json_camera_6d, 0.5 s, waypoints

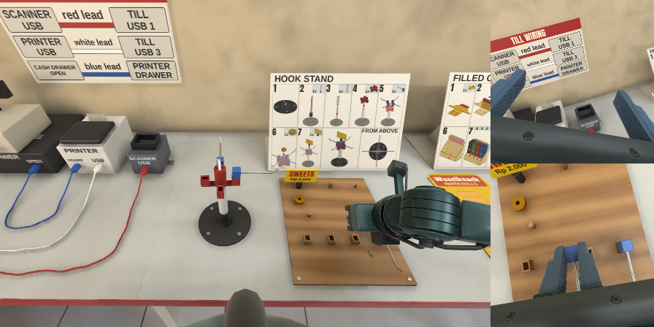R 246 123 519, 0 26 96, 100 0 0, 15. L -362 -113 268, 18 -60 78, 88 45 15, 110. Base. Head 0 42. Camera 541, 0 -74 -67
{"right": {"position": [0.246, 0.123, 0.519], "rotation": [0.004, -0.964, 0.265, 1.000, 0.003, -0.004], "gripper": 0.015}, "left": {"position": [-0.362, -0.113, 0.268], "rotation": [0.440, -0.656, -0.613, 0.880, 0.451, 0.149], "gripper": 0.110}, "base": [0.000, 0.000, 0.000], "head": [0.001, 0.733]}

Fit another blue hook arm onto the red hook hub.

{"right": {"position": [0.081, 0.048, 0.473], "rotation": [-0.033, -0.963, 0.266, 0.999, -0.026, 0.028], "gripper": 0.000}, "left": {"position": [-0.362, -0.113, 0.268], "rotation": [0.440, -0.657, -0.612, 0.880, 0.451, 0.149], "gripper": 0.110}, "base": [0.000, 0.000, 0.000], "head": [0.003, 0.731]}
